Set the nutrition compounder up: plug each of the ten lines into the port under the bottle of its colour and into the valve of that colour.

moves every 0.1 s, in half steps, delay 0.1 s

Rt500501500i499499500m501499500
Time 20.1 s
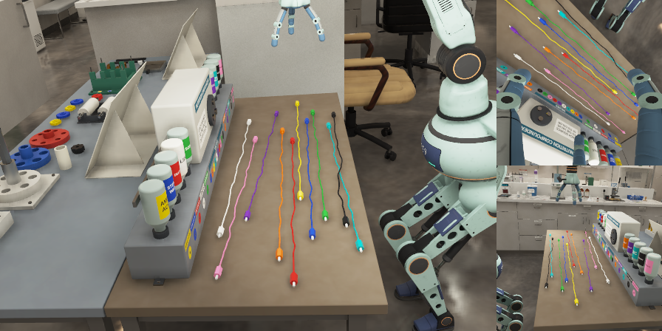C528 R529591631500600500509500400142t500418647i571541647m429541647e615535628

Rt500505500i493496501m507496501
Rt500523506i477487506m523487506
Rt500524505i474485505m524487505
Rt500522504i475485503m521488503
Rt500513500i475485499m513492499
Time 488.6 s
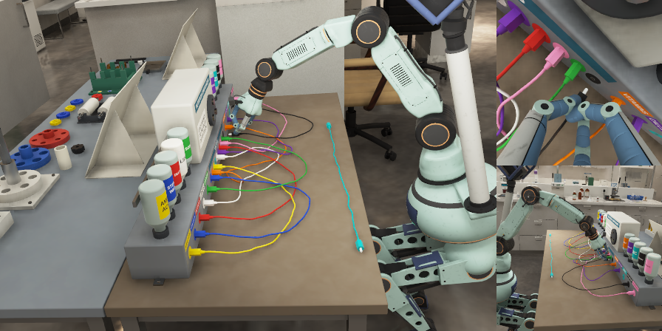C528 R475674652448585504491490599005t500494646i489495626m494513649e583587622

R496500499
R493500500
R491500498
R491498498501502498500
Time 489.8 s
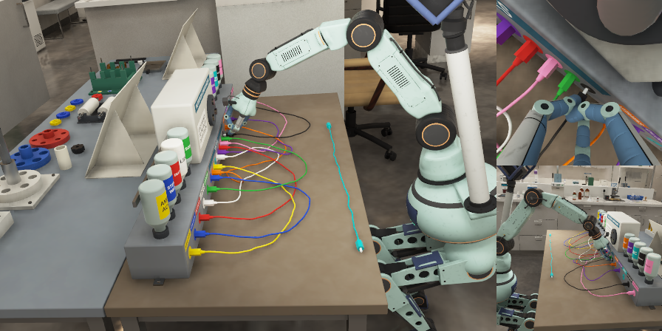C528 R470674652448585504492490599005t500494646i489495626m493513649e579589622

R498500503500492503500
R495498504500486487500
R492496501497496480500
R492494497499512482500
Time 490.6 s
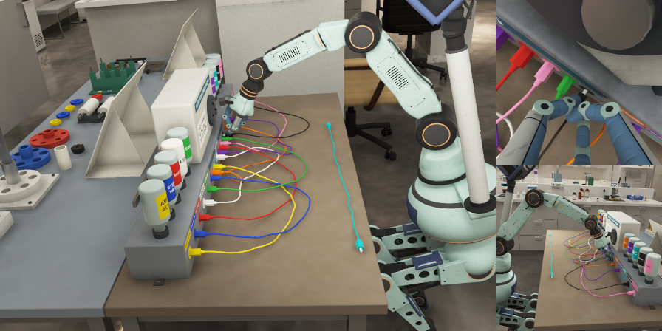C528 R469673651450586507497490599005t500494646i489495626m493513649e578590622

R494502505500490503500
R490500503501496496500
R490500500499500494500
R490500500499500494500
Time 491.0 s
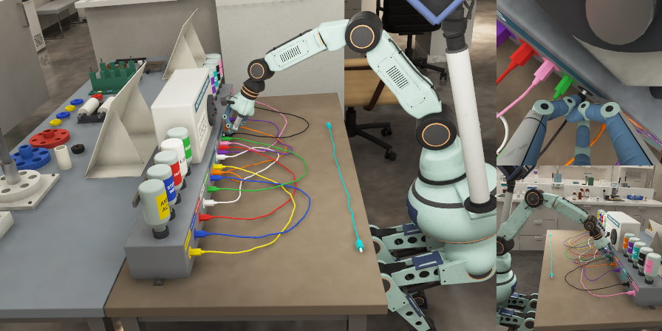C528 R469673652449586505492490599005t500494646i489495626m493513649e578590623

R492502501500500500500
hold
R497502500
R500502500
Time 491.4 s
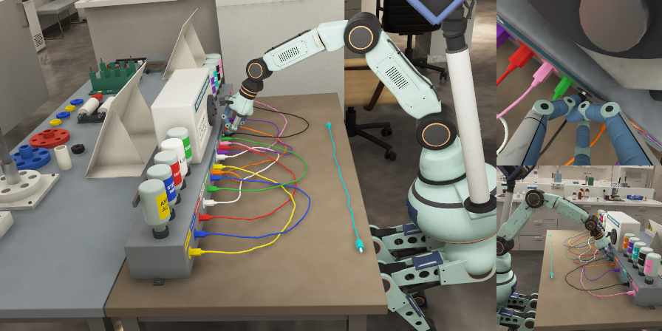C528 R468673652450586505492490599005t500494646i489495626m493513649e577591623

hold
hold
hold
hold
Rt500482501m493504500
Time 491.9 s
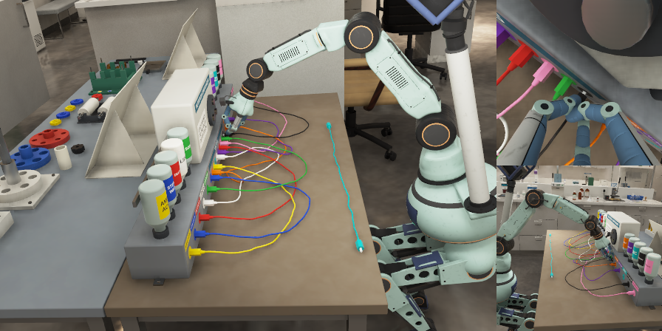C528 R468673652449586505492490599005t500494646i489495626m493513649e577591623

Rt500487497m488507500
R498502499t500487497
Rt500489500m492503500
Rt500494503m498496499
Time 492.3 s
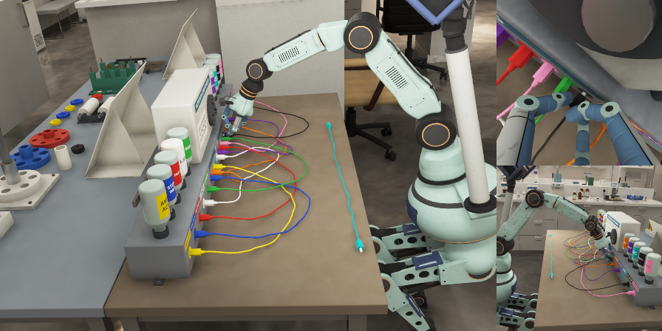C528 R468674652449586505492490599021t500481643i490494627m483518649e577591623

Rt500495505m501494499
Rt500497506
Rt500498505m502498500
Rt500500503
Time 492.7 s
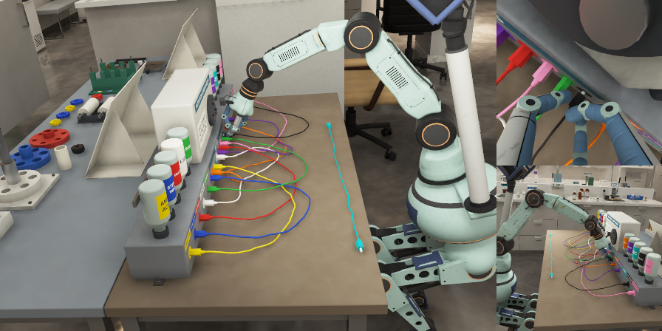C528 R468673652449586505492490599019t500480647i490494627m483513648e577591623

Rt500500499
Rt500499495
Rt500495495
Rt500494494
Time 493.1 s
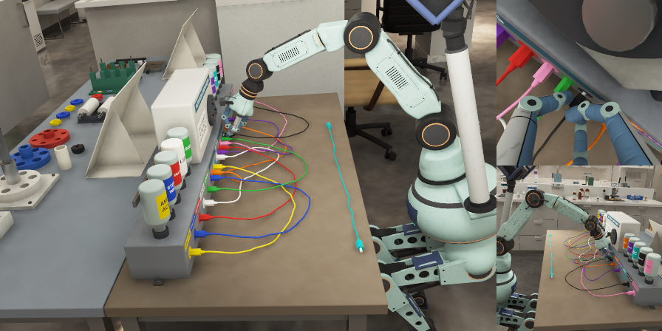C528 R468674652449586505492490599018t500481645i490494627m484513648e577591623

R503498500500498500500t500495500
R513496500502496501500t500496504
R522492501507488500500t500500508
R524492501520466497500t500505507
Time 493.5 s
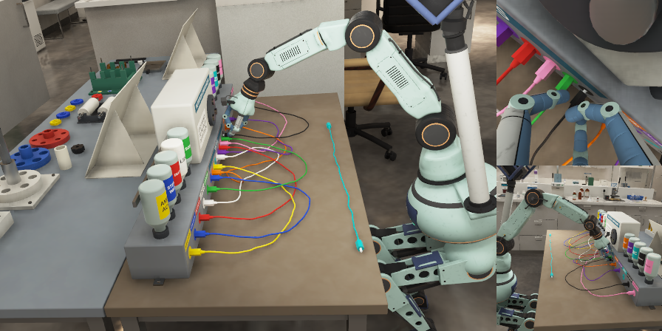C528 R470673652449586505490489599022t500475644i490494627m484513648e578590623

R522492501532440494500t500505502m499499499
R516494499542424492500t500502498
R510496500546416492500t500498498m498499499
R504498501548414494500t500497499
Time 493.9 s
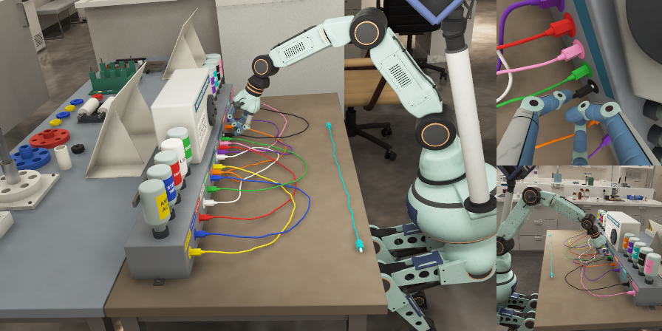C528 R474672652451587503447467578019t500480648i490494627m483512647e581588622

R502498501549414492500m499499500
R500500500545422494500
R500500500536434495500
R500500500521462496500
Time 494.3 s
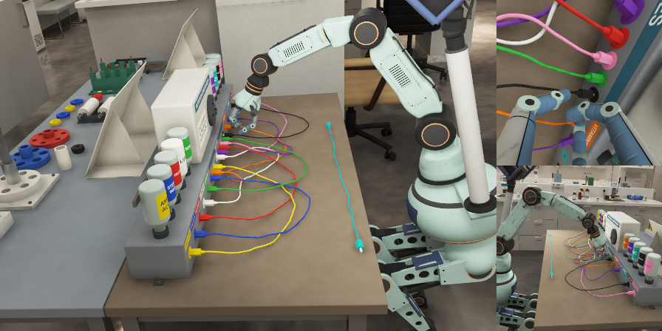C528 R474671652453588504414453520021t500477647i490494627m482511647e581588622

R500500500507486498500
hold
hold
R498502499500502500500t500508501i509505496m502498490
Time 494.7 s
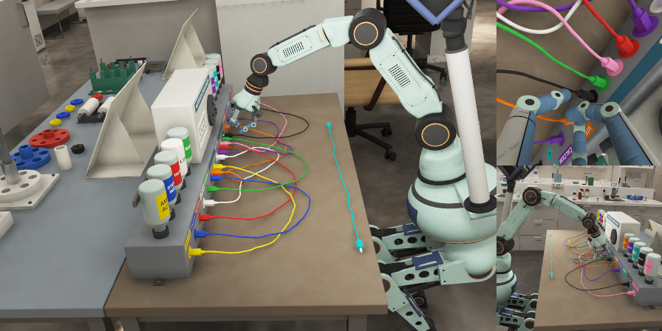C528 R474671652454589503412453507021t500477647i490494627m482511647e581588622

Rt500520500i527515482m502498467
R497504498502502501500m500500464
R497508498t500513499
R498510499t500504500m497502493
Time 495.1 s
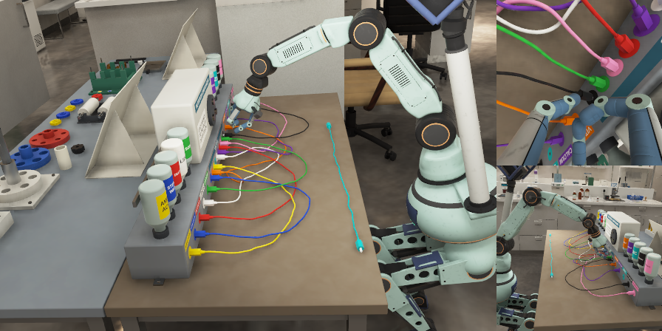C528 R474672652453588505412453508007t500495648i512507610m486508614e581588622

R498508499t500504499m498501497
R498504499
hold
R496500502
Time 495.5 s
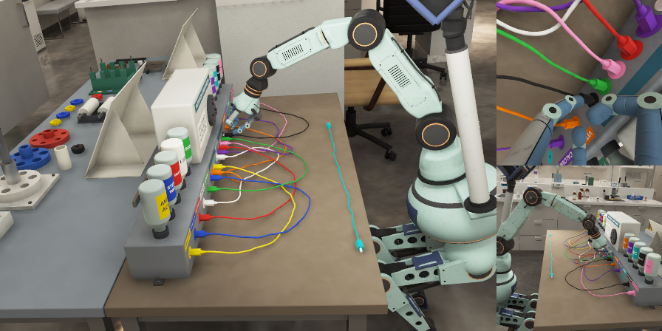C528 R474673652453588505412453508009t500500647i516509609m483509609e580589622

R493500502
R490498503
R492496501
R490496503
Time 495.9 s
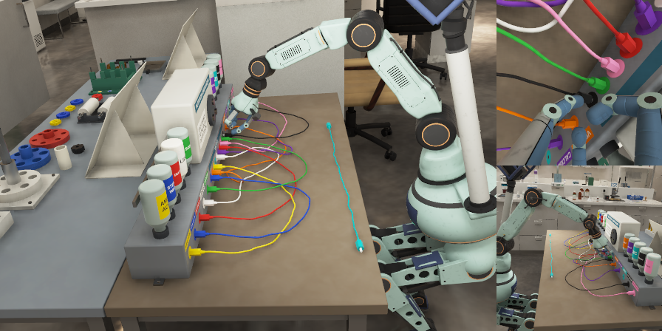C528 R472673652453588504412453508011t500498648i516509609m483510608e579589623

R488496503
R485494503t500505498
R483494502
R482496501499500502500t500509496
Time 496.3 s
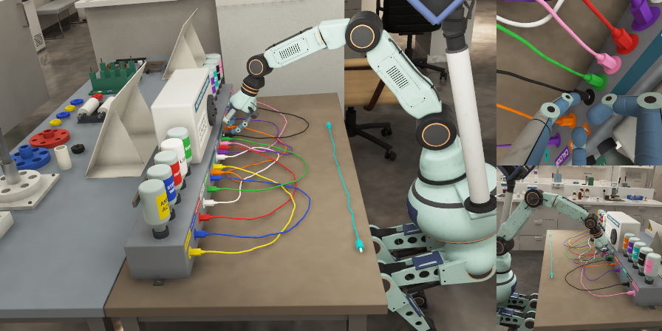C528 R471672653454589504412454508015t500492650i516509609m483510608e578590623

R483500499t500510495
R483500499t500511495
R482500501t500516493
R482502501t500519491
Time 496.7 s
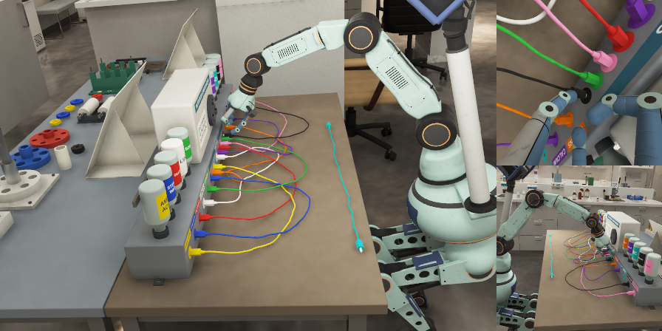C528 R470671653454589504411454508018t500487652i516509609m483510608e577591623

R482502501
R480502500t500522490
R477502500t500524488
Rt500527487
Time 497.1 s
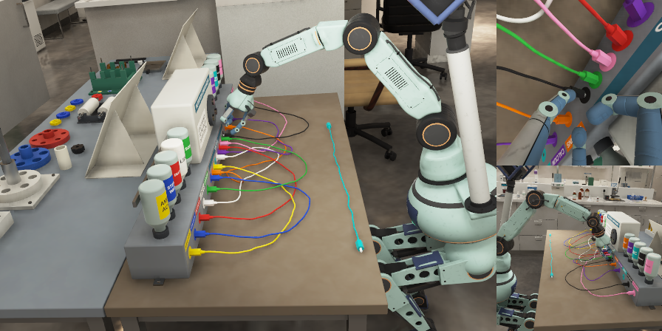C528 R469671653455589504411455508020t500485653i516509609m483510608e576592624

R479502501t500529486
R479500501t500530484
Rt500532483
R477500500t500534481
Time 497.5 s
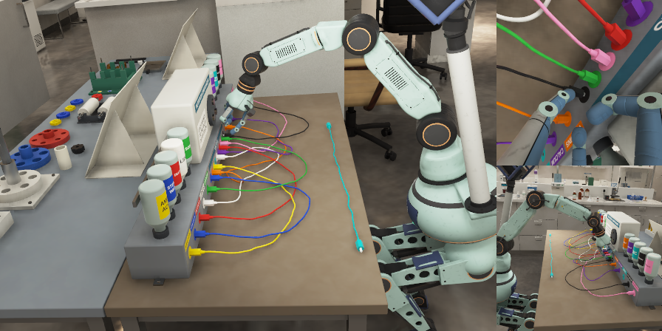C528 R469671653456590504411456508020t500484654i516509609m483510608e575592624

R477502500t500535480
R477504500t500537478
R480508500t500538476
R503514500t500534476
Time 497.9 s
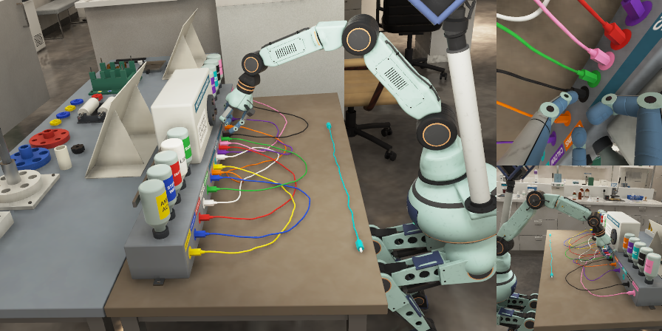C528 R469671653456590504411456508016t500490652i516509609m483510608e575593624

R522514497t500534474
R520496497t500531474
R514482498t500508493
R506484499t500487513
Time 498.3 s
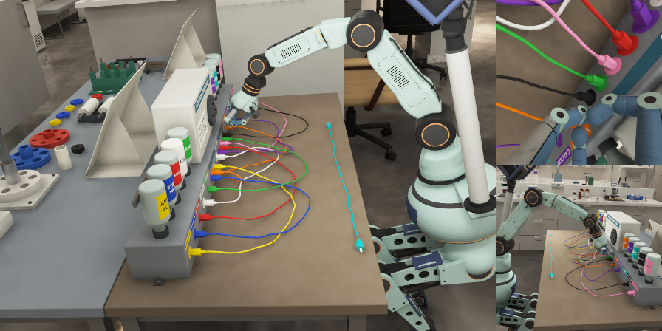C528 R473671652453588504412453508026t500524626i516509609m483510608e579589623

Rt500479519
hold
Rt500489507
Rt500502497i491495503m509495503
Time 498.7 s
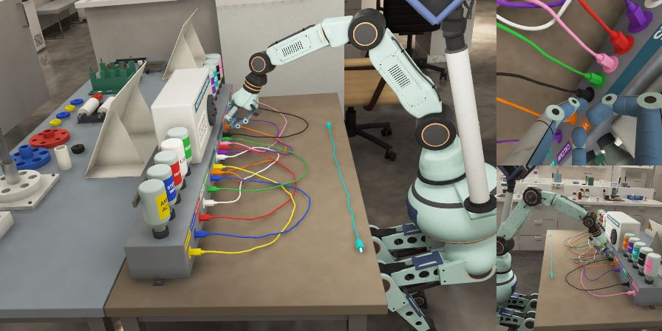C528 R473670652453588504412453508012t500504645i516509609m483510608e580588622

Rt500493501
Rt500482504i491495503m509495503
Rt500483504i490495502m510495502
Rt500483502i490494501m510495502
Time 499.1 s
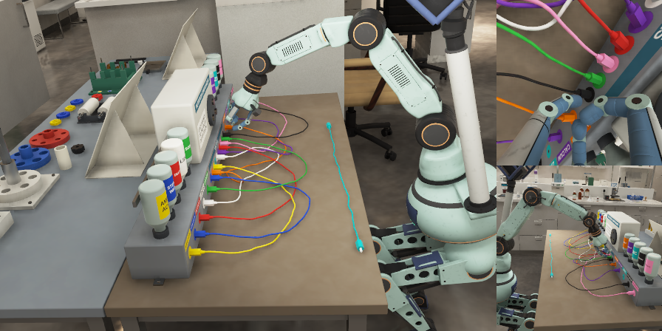C528 R473670652453588504412453508002t500492647i508504613m492505612e580588622

Rt500490500i490495501m508496503
Rt500495499i489496501m507498504
Rt500501497i488497501m506500504
Rt500503497i488497501m505501505
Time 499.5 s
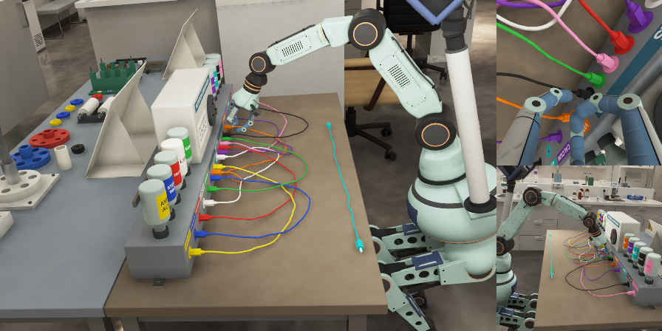C528 R473670652453588504412453508006t500480647i506500623m492501623e580588622

Rt500504496i488497500m504501505
Rt500505496i488496500m503502505
Ri488496499m502503506
Ri488495496m502503506
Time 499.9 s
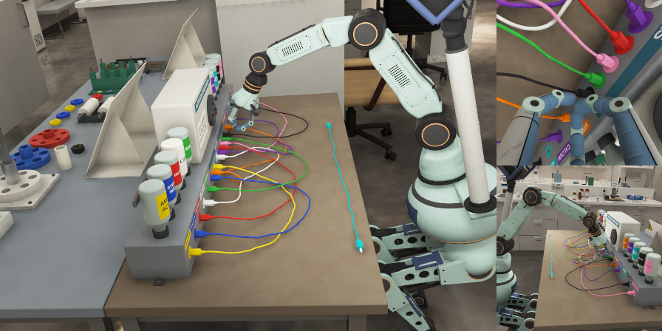C528 R473670652453588504412453508001t500486642i501499632m490502632e580588622

R500498500m501503506
R506486499502500501500m500502505
R516472499500504503500m497502506
R530470503498514503500m496503506
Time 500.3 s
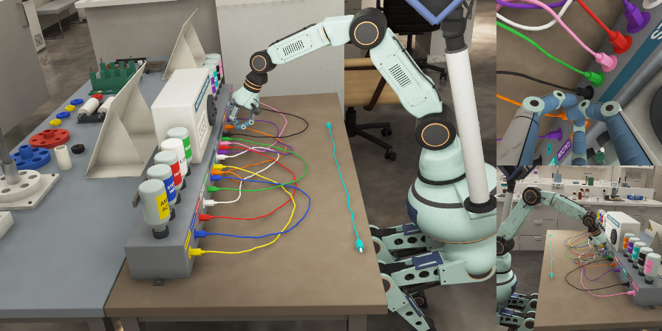C528 R474668652453588505412452508008t500487641i491494628m489506640e581588622

R544474508494524501500m495503505
R550482511492532497500
R553490510491536496500
R550496511491536496500
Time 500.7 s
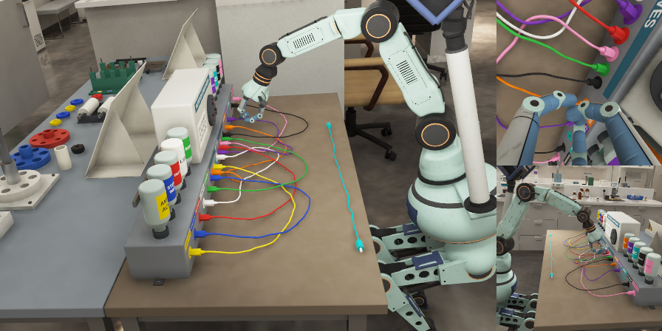C528 R484663654454588510416453527013t500487641i490494627m484509646e589583620

R547498511492536497500
R544500508492536497500t500499501
R542500507492536497500
R541500509494534498500
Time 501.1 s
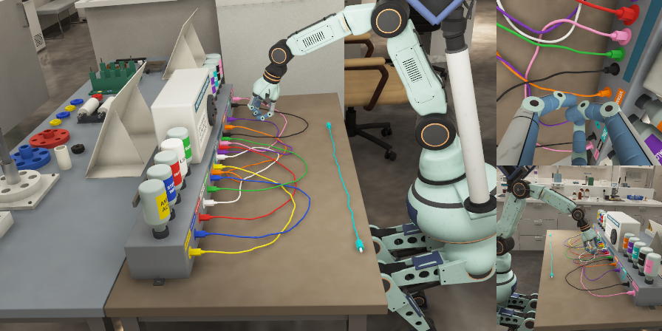C528 R494663656459590516426457552013t500487642i490494627m483510646e596579617

R538500509493536500500t500499501
R540500508493538500500
R537500508494536501500
R537502508496536502500
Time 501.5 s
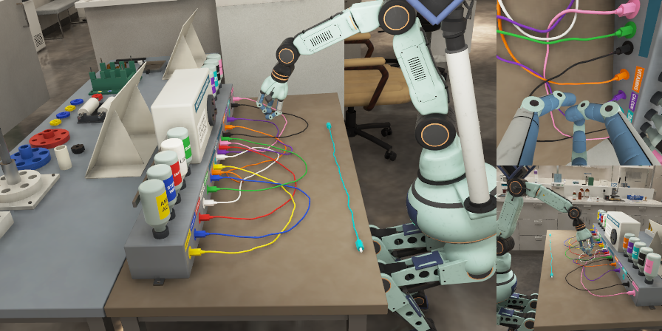C528 R503663658465591522442460572014t500486643i490494627m483510646e601577615

R537502508496536502500t500499501
R538502506496536502500
R537502508498536503500t500499501
R534502508496536505500t500499501
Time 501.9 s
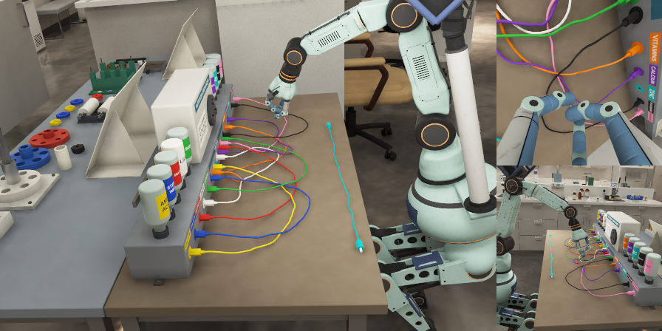C528 R511663660469591528465462585014t500485644i490494627m483510646e605576614

R535502507496538505500t500499501
R537502508498536506500t500498501
R537502508498536506500t500498501
R537502508500536507500t500498501
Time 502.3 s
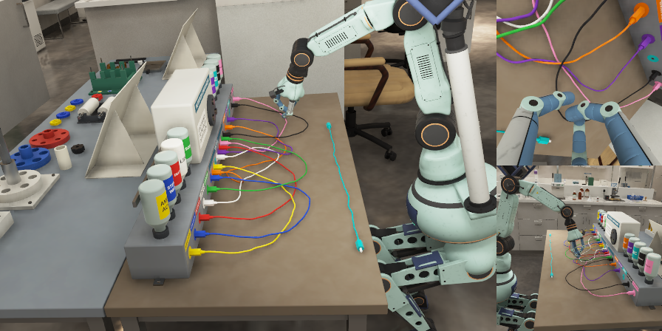C528 R519664662474590534491462592015t500484645i490494627m483510646e609574612

R535502507500536507500t500498501
R537504508500536507500t500498501
R537504508500536510500
R537504508500536510500
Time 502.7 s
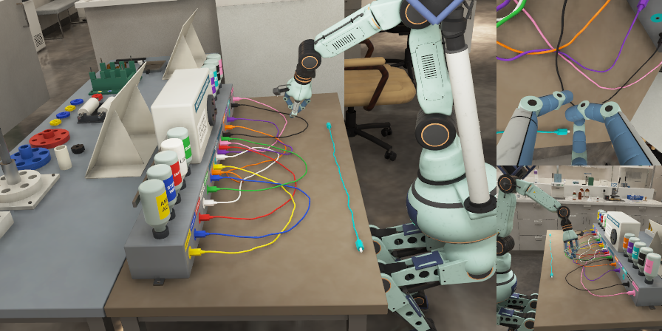C528 R527664664478589540518463591017t500481646i490494627m483510646e614573610

R540502508501536511500
R540504508501536511500
R540504508501534511500
R541504509501534511500
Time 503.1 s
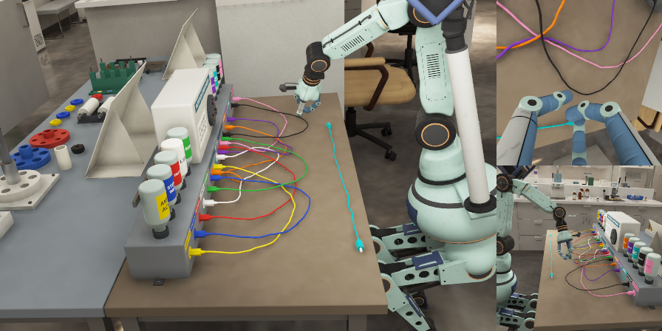C528 R536665665482587546545465582017t500481647i490494627m483510646e619573609

R541504509504534511500
R543506510504536511500
R546508510503536512500
R550508511505534514500
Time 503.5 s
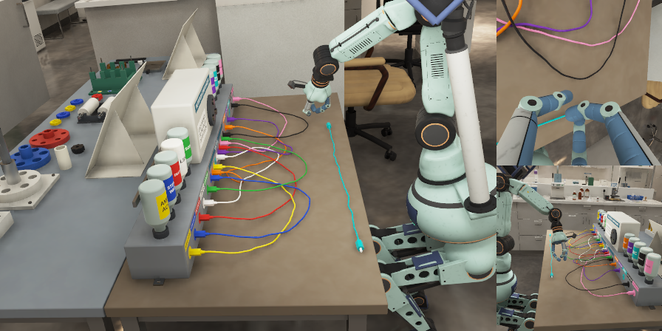C528 R545666668488584553568468567017t500481647i490494627m483510646e623572607

R550508511505532514500
R551516512504534511500
R550524513504532505500
R536534510501522498500
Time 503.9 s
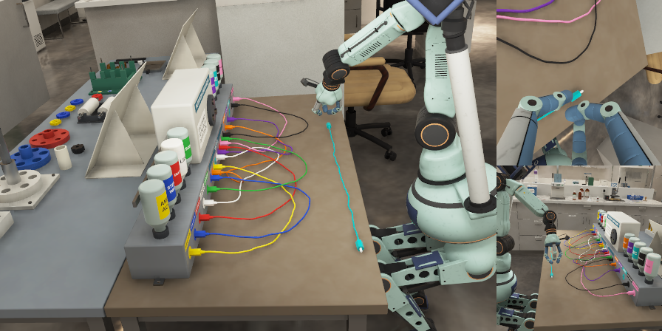C528 R556669670494581558584473547017t500481647i490494627m483510646e627572605

R518538503498510493500
R504528501498504493500
hold
R500500500
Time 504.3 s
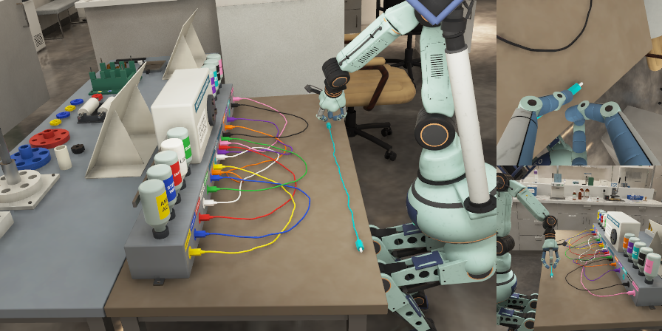C528 R560675671501582557587471540017t500481647i490494627m483510646e623572607

hold
R500500503
R500508513500502500500
R499518524500504500500
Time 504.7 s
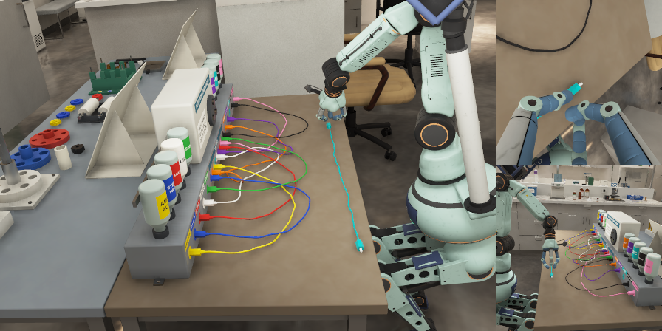C528 R560675672501582557587471540017t500481647i490494627m483510646e623572607

R497528523499506502500
R499532514499506502500
R501528506
R502520501
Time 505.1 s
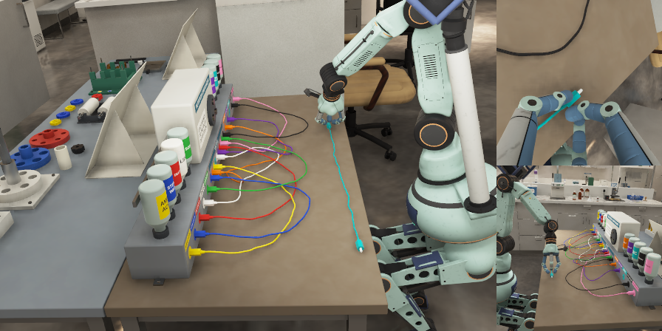C528 R560681676503582557589472537017t500481647i490494627m483510646e617573609

R500510500
hold
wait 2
Rt500511500m511493499
hold
